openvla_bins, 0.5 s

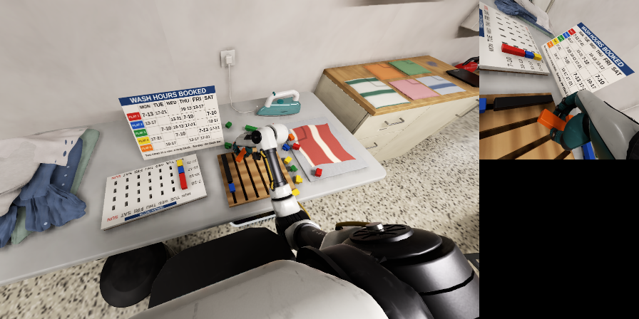R 10 -27 745, -9 51 85, -87 -46 18, 19, tips 14 30 124, 24 63 125, 6 63 125, -10 43 56, -22 41 51. Base. Head -17 52. Camera 1419, 1 -58 -81

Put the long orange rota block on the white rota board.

81 130 128 132 89 81 10 128 128 128 128 128 128 128 128 128 128 128 128 128 128 128 128 128 128 128 128
